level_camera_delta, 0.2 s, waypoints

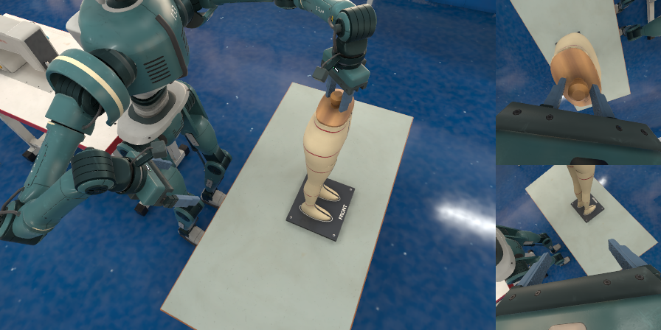R -191 613 353, 45 82 35, 61 0 -79, 108. L 184 600 568, 0 100 1, -45 -1 89, 47. Base. Camera 1175, -5 84 54, 100 6 0

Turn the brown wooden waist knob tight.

R500500500500498500500 L500500500500396500500 B500500500
